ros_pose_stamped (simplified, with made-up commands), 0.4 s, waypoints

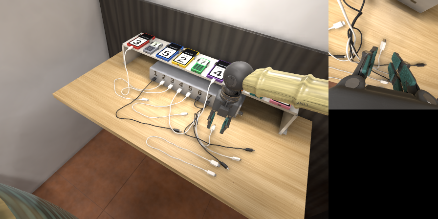R 628 -335 871, 0 0 -100, -29 -96 0, 40. Camera 145 -172 1427, 68 7 -73, 16 -98 6
pose: {position: {x: 0.6278, y: -0.3349, z: 0.8708}, orientation: {x: -0.989, y: 0.145, z: 0.000, w: 0.002}}
gripper: {position: 0.0398}

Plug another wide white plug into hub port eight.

pose: {position: {x: 0.6234, y: -0.3281, z: 0.8580}, orientation: {x: -0.989, y: 0.146, z: 0.005, w: -0.035}}
gripper: {position: 0.0138}
